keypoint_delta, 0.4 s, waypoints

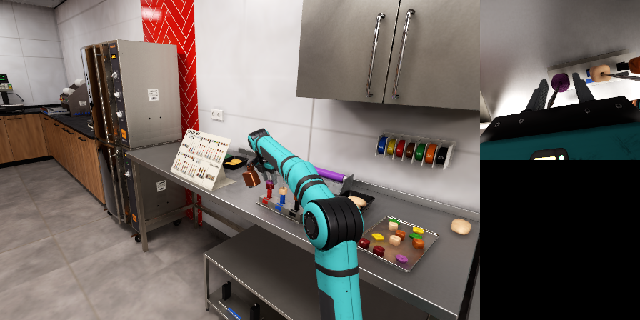R 147 472 1164, 28 93 25, 68 0 -73, 48. Base. Camera 602, 0 31 95, 100 -1 0

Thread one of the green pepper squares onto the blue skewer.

R490488455500499500499499500 B500500500
